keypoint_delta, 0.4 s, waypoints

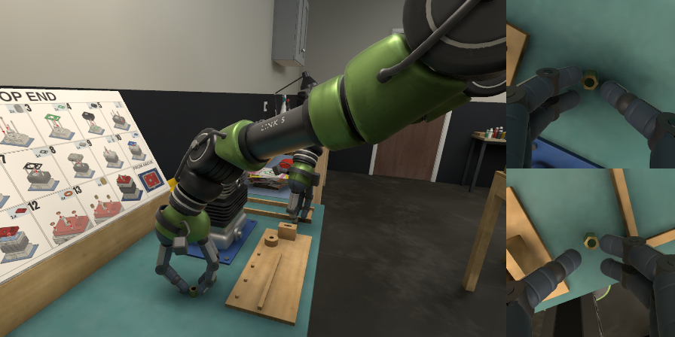R 131 312 652, 2 99 12, 54 -11 84, 15, tips 0 -17 146, 12 16 147, -12 15 146. L -97 332 401, 12 99 -4, -99 11 -11, 16, tips 0 17 146, 12 -16 147, -12 -16 146. Base. Camera 354, 1 27 96, 100 -4 0

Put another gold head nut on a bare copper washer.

R500500500503499503498500496t500500500i500501500m500500499 L500504500511498501488501498t500496500i500505499m500508500 B500500500
